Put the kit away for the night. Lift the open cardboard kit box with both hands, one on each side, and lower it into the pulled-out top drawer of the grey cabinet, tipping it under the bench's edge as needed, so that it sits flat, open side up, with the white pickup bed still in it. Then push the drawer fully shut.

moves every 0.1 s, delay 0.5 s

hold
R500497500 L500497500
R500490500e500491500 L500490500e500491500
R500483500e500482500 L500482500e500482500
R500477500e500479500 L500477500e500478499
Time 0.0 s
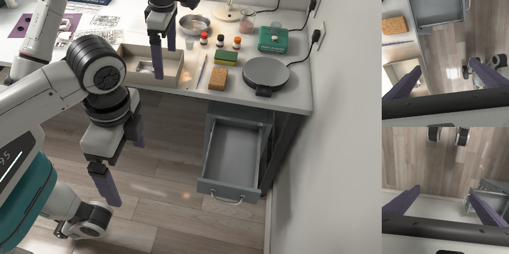C550 R470627326500600500521500598128e409578285 L482635426500600500479500402128e412584449

R500475500e500480502 L500476500e500479499
R500478500e500480501 L500478500e500479499
R500483500e500480499 L500483500e500481501
R500490500e500482497 L500490500e500485503
hold
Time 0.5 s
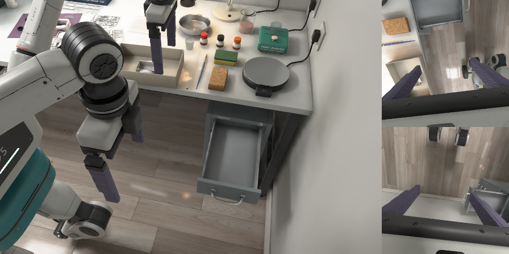C550 R469621326500600500521500598128e409574286 L482629426500600500479500402128e413580449

L500500500
hold
hold
hold
hold
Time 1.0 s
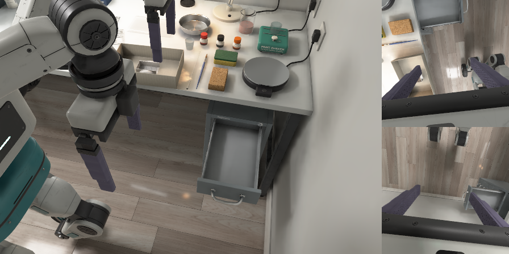C550 R469612326500600500521500598128e409563285 L482620426500600500479500402128e413570449

L500499503
L499498507501499499500
L499496512501498497500
L498495517501498496500e488499504
L497494521502498496500e486498504
L496493525503497496500e485499506
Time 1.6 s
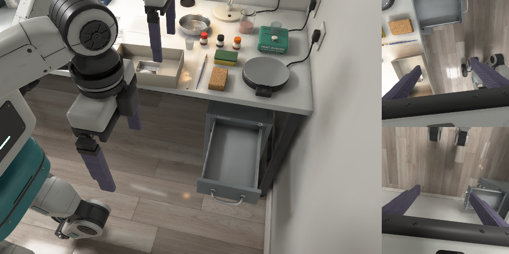C550 R469612326500600500521500598128e409563285 L482620426500600500479500402128e412569449

L495493530503496495500e482501508
L493493534503496494500e479503509
L491493537503495494500e478504510
L489494539502495495500e477506511
L487496541503495495500e475508511
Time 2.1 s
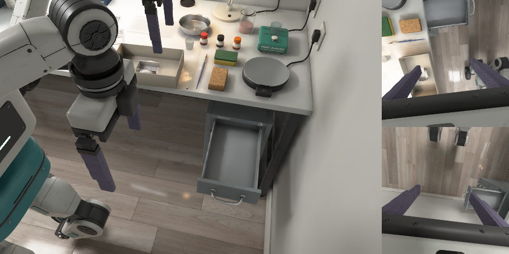C550 R469612326500600500521500598128e409563285 L481617435506600503483504402128e408569452

L485499543503495494500e474510512
L484501543502496494500e473513512
L482504543502496495500e474515512
L482508542502496496500e476518512
L482512540502496496500e477520512
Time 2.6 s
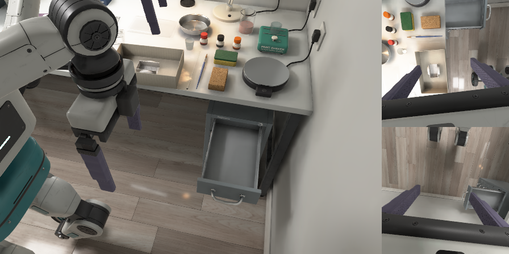C550 R469612326500600500521500598128e409563285 L476614455517598508492509401128e396572458

L482516537502497496500e478523511
L484519534501498496500e480525511
L486522531501499497500e483526510
L489524527501500498500e486526509
L491525523501500498500e489527509
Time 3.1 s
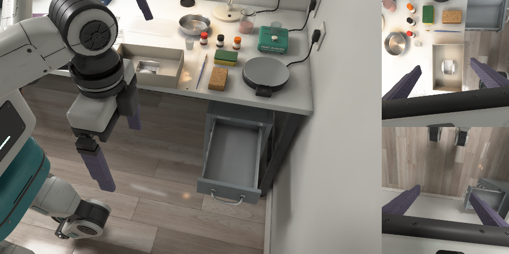C550 R469612326500600500521500598128e409563285 L467617479526596512501513401128e381580465

L494526519501501498500e491527508
L498527515500502498500e494528507
L501526511500503498500e498528507
L503525508501504499500e500527506
L505523505502504499500e502524505
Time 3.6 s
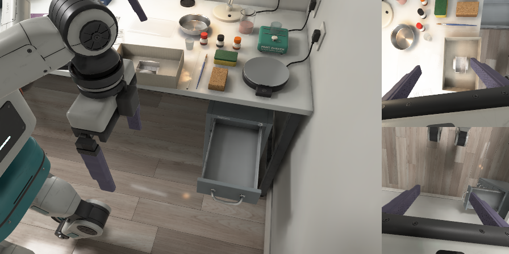C550 R469612326500600500521500598128e409563285 L459628496533593514504513401128e371594471

L508521503502504498500e503521504
L509518502501504498500e503519503
L509516500501504499500e506519503
L509514499502504499500e504517502
L509511498502504499500e505513502
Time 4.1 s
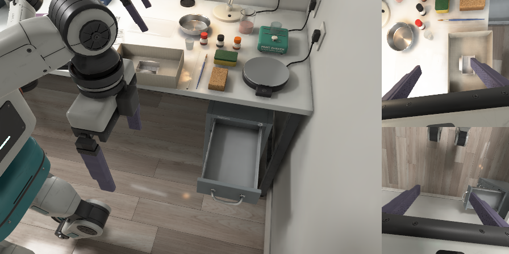C550 R469612326500600500521500598128e409563285 L460644503538592513498515401128e368613476

L509509498501504499500e505510502
L508507498501503499500e504508501
L506505498501502499500e503508500
Re500499500 L505503498501502499500e502506500
L503502499e501503500
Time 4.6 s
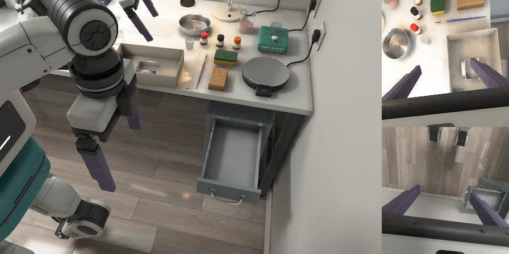C550 R470612326500600500521500598128e409563285 L464652503541590512492517402128e370621477

hold
L500501500
hold
hold
R500502504501502501460 L502505501498500502460
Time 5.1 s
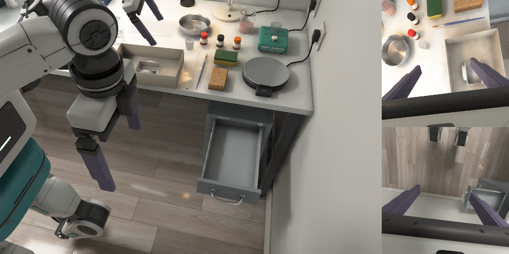C550 R469612326500600500521500598128e409563285 L468655502544589512487519403128e372626477

R500505508502504502460 L504510501495501504460
R501508511503505502460 L506514502493501505460
R501508512504505502460 L507518504492500506460
R500509514505506503460 L507526503491500507469
R500511517506508504460 L506534503492500506500
R500512518506508504460 L503533502496500503500
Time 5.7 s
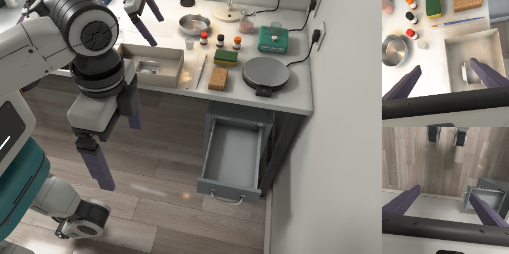C550 R469613328499600502524499597116e410564286 L469658502541591508486515402122e375625478

R500512519506508504477 L501528501499500501500
R500512518506508504500 L500521500
R501511518507508504500 L500515500501500500460
R501511517506508503500e503503500 L499508500501500500460
R501510516505508503500e502502501 L499502500500500500460
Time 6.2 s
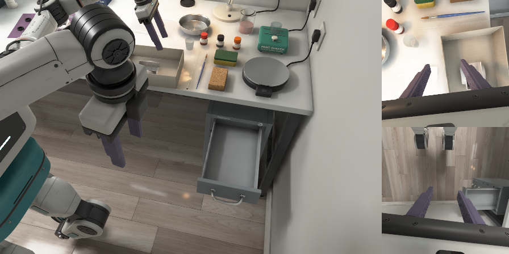C550 R470618335494599510535492593052e413566286 L472671504531595495485500401070e384624478

R500509515505507503500e503503500 L500500500500500500470
R501508512505506503500 L501500500500500500500
R501506510504505502500
R501504508503503501500
R500502504501502501500
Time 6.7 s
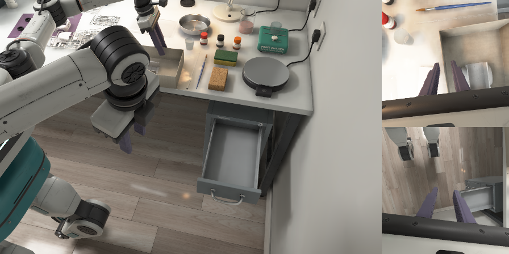C550 R470624345490597523550485585040e416569287 L472680504531595496485500401030e383624478

R500501501
hold
hold
hold
hold
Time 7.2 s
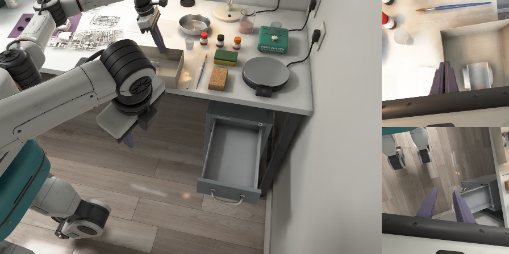C550 R470628351488594531558482579040e418571286 L472680504531595495485500401002e383624478

R500503506502502501496 L494500499500497500504
R500507512504505502500 L489500497500493500500
R500511517506508504500 L483500495500489500500e479503497
R501513521507510505500 L479500493500486500500e475504496
R501515525508511505500 L476500492500484500500
R501516527509512505500 L475501490500482500500
R502516527509513506500 L475501489499481500500
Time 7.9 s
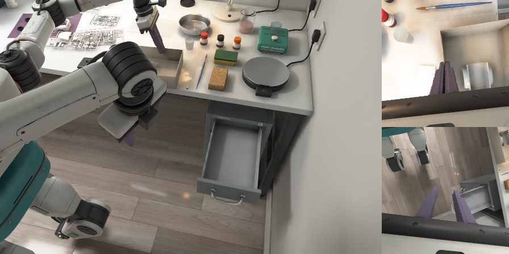C550 R470630354488593534562481576039e419572286 L470680503531595497490500401002e380624478

R503516527509513506500e505505499 L476501488499481500500
R502517527509513505500 L478501486500482500500e478500493
R502517527509513505500 L480501485500482500500e481501494
R503516527509512506500 L482501484500481500500e485500494
R503515527509512506500 L484501484499481500500e488497496
